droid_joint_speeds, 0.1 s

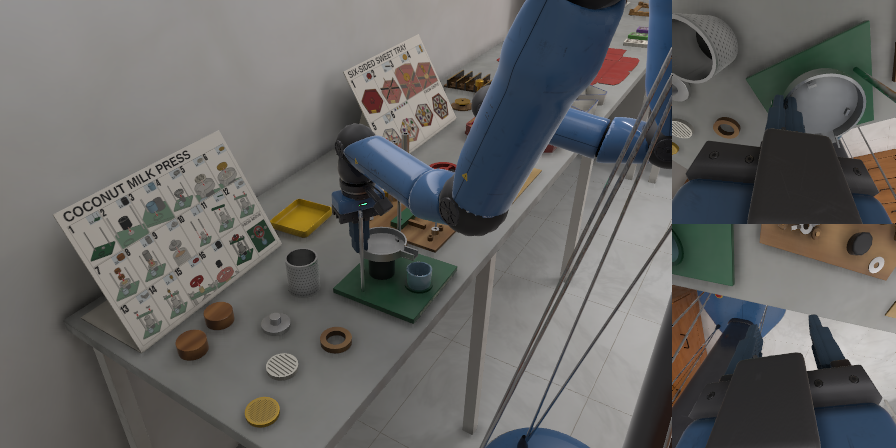R joints -4 -17 116 0 -99 -20, 330 -200 127, 0 0 -100, 40 -91 0, 61. L joints -24 15 77 0 -92 -10, 489 36 103, 0 0 -100, -55 -83 0, 4. Torso joints 831. Base. Camera -89 854 788, 52 -67 -54, -81 -59 -6

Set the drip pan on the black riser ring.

[-0.01, 0.00, 0.01, 0.00, 0.00, 0.01, 0.35, 0.06, 0.02, -0.13, 0.10, 0.10, -0.06, 1.00, 0.000, 0.000, 0.000, 0.00]
